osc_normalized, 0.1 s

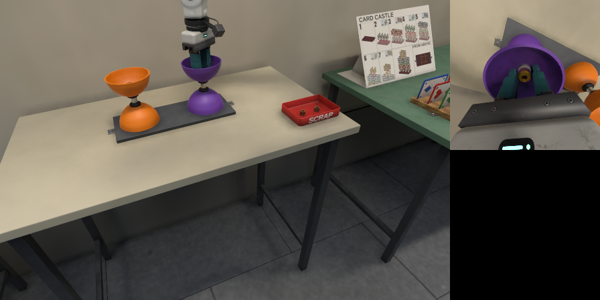R 820 115 139, 0 0 -100, -55 84 0, 33. Base. Camera 20 346 461, 74 -27 -61, -38 -93 -5

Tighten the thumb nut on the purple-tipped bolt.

[0.004, 0.000, -0.001, 0.000, 0.000, 0.000, 1.00, 0.000, 0.000, 0.000]
